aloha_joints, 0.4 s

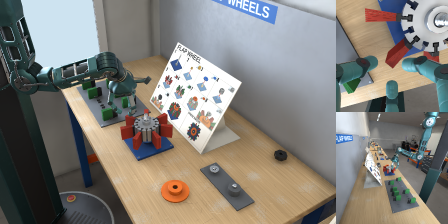R joints -22 -6 113 40 -87 118, 327 185 118, 1 7 -100, -1 -100 -7, 37, tips 0 -32 152, 22 12 151, -21 12 152. Torso joints 832. Base. Camera 833 -650 765, -31 77 -56, 93 37 0
[-0.386, -0.096, 1.977, 0.690, -1.524, 2.061, 0.25, 0.000, -0.032, 0.152, 0.022, 0.012, 0.151, -0.021, 0.012, 0.152, 0.832, 0.000, 0.000, 0.000]

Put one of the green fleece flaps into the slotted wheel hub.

[-0.601, -0.088, 1.984, 0.743, -1.754, 1.840, 0.27, 0.000, -0.028, 0.152, 0.024, 0.014, 0.151, -0.024, 0.014, 0.152, 0.831, 0.000, 0.000, 0.000]
